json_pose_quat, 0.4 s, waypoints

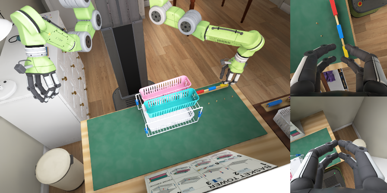R 501 -378 385, 49 -21 -85, -39 -92 0, 0, tips 19 -8 146, 18 6 146, -18 6 146, -18 -7 145. L 463 460 105, 0 -21 -98, -95 30 -7, 20, tips 18 22 145, 18 -14 144, -18 -14 144, -18 14 144. Base. Camera 973 -102 870, -58 11 -80, 28 96 -8
{"right": {"position": [0.501, -0.378, 0.385], "rotation": [0.056, 0.942, -0.191, 0.269], "gripper": 0.000, "thumb": [0.019, -0.008, 0.146], "index": [0.018, 0.006, 0.146], "middle": [-0.018, 0.006, 0.146], "ring": [-0.018, -0.007, 0.145]}, "left": {"position": [0.463, 0.460, 0.105], "rotation": [0.061, 0.584, -0.805, 0.086], "gripper": 0.020, "thumb": [0.018, 0.022, 0.145], "index": [0.018, -0.014, 0.144], "middle": [-0.018, -0.014, 0.144], "ring": [-0.018, 0.014, 0.144]}, "base": [0.000, 0.000, 0.000]}

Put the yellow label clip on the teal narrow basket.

{"right": {"position": [0.502, -0.378, 0.385], "thumb": [0.019, -0.005, 0.145], "index": [0.018, 0.002, 0.145], "middle": [-0.018, 0.002, 0.144], "ring": [-0.018, -0.004, 0.144]}, "left": {"position": [0.444, 0.480, 0.076], "rotation": [0.091, 0.703, -0.700, 0.091], "gripper": 0.028, "thumb": [0.018, 0.022, 0.146], "index": [0.018, -0.022, 0.146], "middle": [-0.018, -0.022, 0.146], "ring": [-0.018, 0.022, 0.146]}}
